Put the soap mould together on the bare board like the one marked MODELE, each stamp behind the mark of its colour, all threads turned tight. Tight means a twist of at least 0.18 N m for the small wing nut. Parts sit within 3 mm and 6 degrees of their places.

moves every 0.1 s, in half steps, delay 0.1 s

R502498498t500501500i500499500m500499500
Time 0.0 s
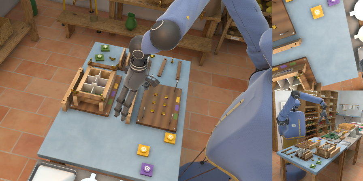C548 R516698412500600500445500417153t500408677i515590678m485590678e589597497

R502496498t500509500i500491500m500491500
R500494498t500512500i500488500m500488500
R500494498t500511500i500489500m500489500
Rt500509499i500490499m500490499
Rt500507500i500489500m500489500
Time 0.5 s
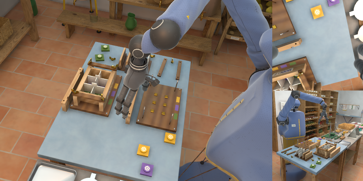C548 R516698412500600500445500417135t500421677i515578679m485578679e589596497

Rt500506500i500489500m500489500
Rt500506500i500489500m500489500
Rt500507500i500489500m500489500
R503498496t500507500i500489500m500489500
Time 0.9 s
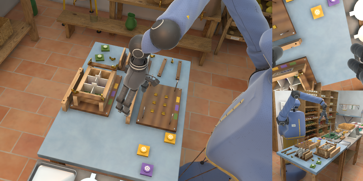C548 R516698413500600500445500417113t500429677i515564678m485564678e589596497

R503496495t500508500i500489500m500489500
Rt500508500i500489500m500489500
Rt500509500i500488500m500488500
R502498498t500509500i500488500m500488500
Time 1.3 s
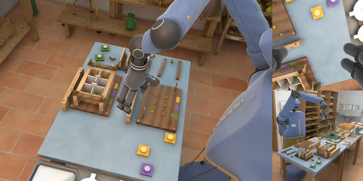C548 R516697412500600500445500417091t500438677i515551678m485551678e589596497

Rt500509500i500488500m500488500
Rt500509500i500488500m500488500
Rt500510500i500488500m500488500
R502490498t500511500i500494500m500494500e498492500
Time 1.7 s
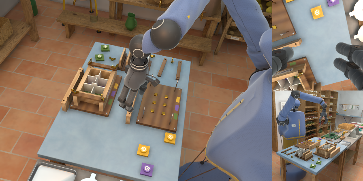C548 R516697412500600500445500417067t500449677i515538678m485538678e589596497

R502474498t500512500i500495500m500495500e498476500
R500458498t500512500e498462500
R500450498t500502499e498458500
R502452498t500509498i500491498m500491498e498458500
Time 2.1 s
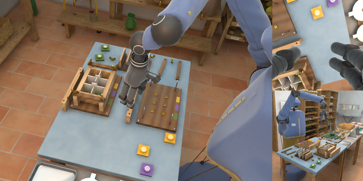C548 R516690412500600500445500417046t500463677i515531678m485531678e590589497

R502460498t500502500i500499500m500499500e496462501
R503476496t500512498i500493498m500493498e496476501
Rt500502501i500504501m500504501e496492501
hold
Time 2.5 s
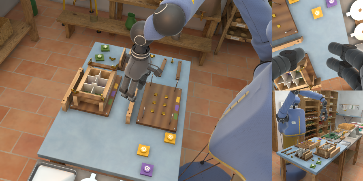C548 R516685412500600500445500417035t500469676i515526677m485526677e589583497

hold
Ri500502500m500502500
hold
B498497506
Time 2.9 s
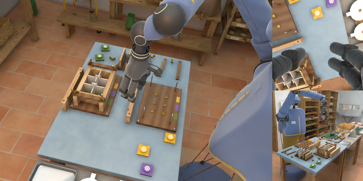C548 R516685412500600500445500417040t500468677i515530678m485530678e589583497

R500498498 B492491521
B486483539
B482476552
B480473558
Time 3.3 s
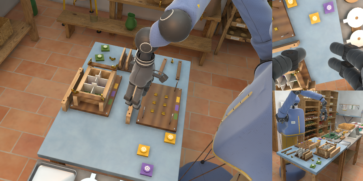C548 R524685400500600500453500412040t500468677i515530678m485530678e589583492

B481476553
B485482540
B492490521
hold
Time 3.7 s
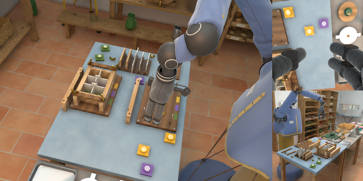C548 R536685388500600500464500407040t500468677i515530678m485530678e589584486

hold
hold
hold
hold
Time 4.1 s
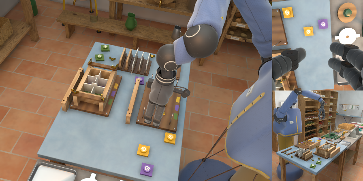C548 R536685388500600500464500407040t500468677i515530678m485530678e589583486

hold
hold
hold
hold
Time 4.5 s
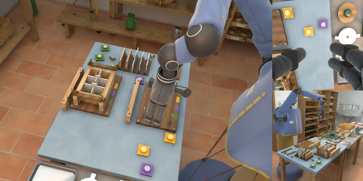C548 R536685388500600500464500407040t500468677i515530678m485530678e589583486

hold
R502516500
R501536504500498500500
R500568512500496500500
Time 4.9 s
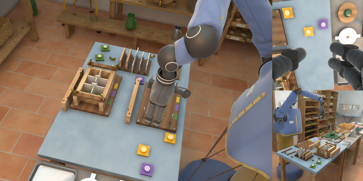C548 R536689388500600500464500407040t500468677i515530678m485530678e587585487

R499590516500494500500e459542522
R500612520500494500500e453552523
R500620520500492502500e451558523
R500624520500492502500e449564522
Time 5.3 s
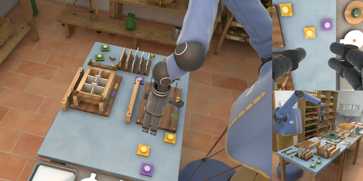C548 R535711392500600500469500405040t500468677i515530678m485530678e578595491

R500624520500492502500e449566519
R500624520500494500500e452568515
R500626520500494500500e453570513
R500624520500492502500e455570511
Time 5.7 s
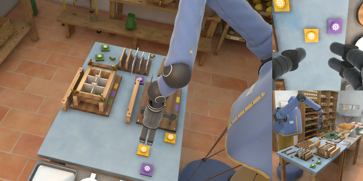C548 R535737397500600500473501404040t500468677i515530678m485530678e568609494

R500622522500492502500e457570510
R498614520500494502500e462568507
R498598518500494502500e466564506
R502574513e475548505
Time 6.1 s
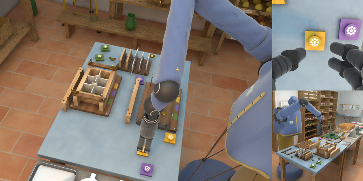C548 R534762401500600500479500402040t500468677i515530678m485530678e560623494

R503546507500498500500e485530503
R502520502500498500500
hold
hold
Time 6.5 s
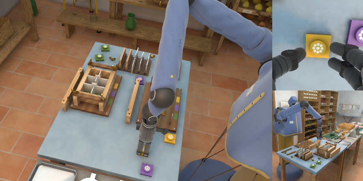C548 R534768402500600500480500402040t500468677i515530678m485530678e558627494

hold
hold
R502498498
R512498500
